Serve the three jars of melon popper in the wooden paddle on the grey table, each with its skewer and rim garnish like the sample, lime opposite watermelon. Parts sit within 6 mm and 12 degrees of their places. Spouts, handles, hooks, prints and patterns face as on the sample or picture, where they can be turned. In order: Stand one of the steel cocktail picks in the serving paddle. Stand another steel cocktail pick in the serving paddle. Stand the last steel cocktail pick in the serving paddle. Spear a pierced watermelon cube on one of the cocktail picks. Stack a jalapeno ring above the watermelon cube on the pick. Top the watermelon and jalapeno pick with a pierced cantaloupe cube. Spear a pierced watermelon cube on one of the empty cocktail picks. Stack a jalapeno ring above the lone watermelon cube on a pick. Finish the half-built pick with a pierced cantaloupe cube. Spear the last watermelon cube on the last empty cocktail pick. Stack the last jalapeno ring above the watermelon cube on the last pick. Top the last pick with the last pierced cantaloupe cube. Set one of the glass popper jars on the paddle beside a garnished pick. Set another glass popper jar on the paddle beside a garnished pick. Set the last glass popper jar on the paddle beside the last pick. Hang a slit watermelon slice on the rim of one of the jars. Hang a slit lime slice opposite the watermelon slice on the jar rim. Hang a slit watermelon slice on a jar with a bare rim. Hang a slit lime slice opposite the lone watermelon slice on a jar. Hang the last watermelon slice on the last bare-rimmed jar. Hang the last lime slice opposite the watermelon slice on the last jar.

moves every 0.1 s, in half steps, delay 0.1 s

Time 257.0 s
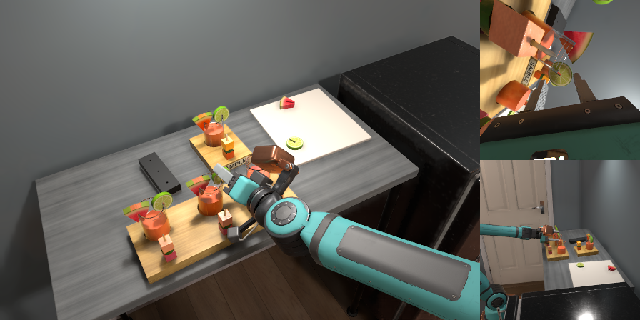C545 R484662395446522581437425479051

R513492500
R509496500
hold
R502498499500502500500
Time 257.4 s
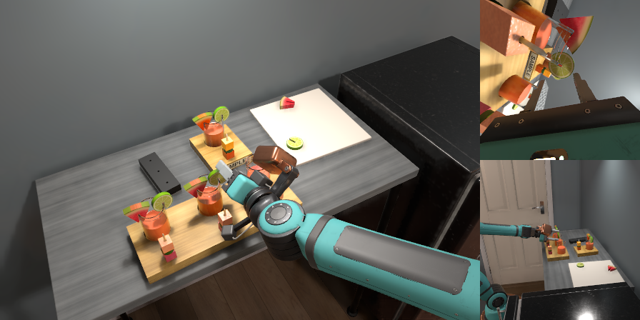C545 R486660395455522586436425486051

hold
hold
hold
R499502498
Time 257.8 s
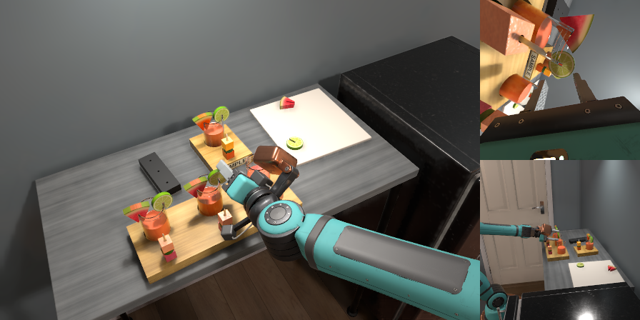C545 R486660395455523587436425486051

R501506497
R501510497
R501512497
R499516498
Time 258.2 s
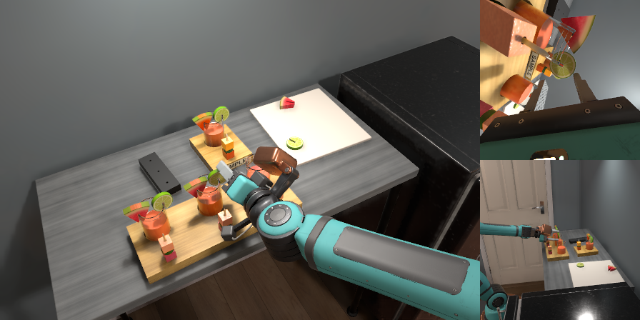C545 R486661395455522587436425486052

R499518498
hold
hold
hold
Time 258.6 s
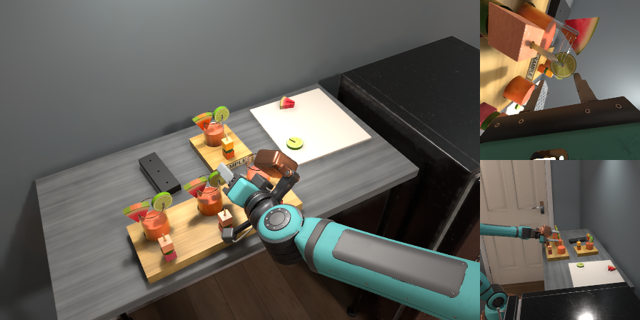C545 R487663395455522587436424486052

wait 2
R499506498
R499508498
hold
R497508499
